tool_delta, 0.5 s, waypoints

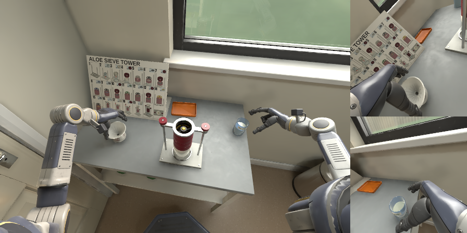R 364 580 427, -70 71 11, 16 0 99, 96, tips 15 -9 124, 23 102 125, 6 102 125, -10 41 66, -21 39 60. L -269 585 396, 0 100 0, -50 0 -87, 96, tips 15 12 123, 21 -106 124, 4 -106 125, -13 -107 122, -28 -104 102. Base. Head -5 52. Camera 683, 0 79 62, 100 0 0

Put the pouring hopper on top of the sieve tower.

R497502500499500501500t500500500i500500500m500500500r500500500l500500500 L500500500500500500500t500500501i500500500m500500500r500501500l500500500
